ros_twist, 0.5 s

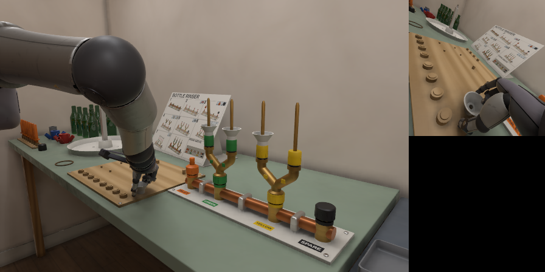R 376 -115 18, -5 35 -94, 87 47 13, 39, tips 12 4 104, 12 74 105, 5 37 62, -8 34 55. Base. Camera -16 -775 318, 69 70 -20, 71 -71 -1

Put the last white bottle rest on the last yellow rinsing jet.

twist: {linear: {x: 0.000, y: 0.000, z: 0.000}, angular: {x: 0.00, y: 0.00, z: 0.00}}
gripper: {position: 0.024}
thumb: {thumb_x: 0.000, thumb_y: 0.020, thumb_z: 0.000}
index: {index_x: 0.000, index_y: -0.021, index_z: 0.000}
middle: {middle_x: 0.000, middle_y: 0.000, middle_z: 0.000}
ring: {ring_x: 0.000, ring_y: 0.000, ring_z: 0.000}
cmd_vel: {linear: {x: 0.000, y: 0.000}, angular: {z: 0.000}}
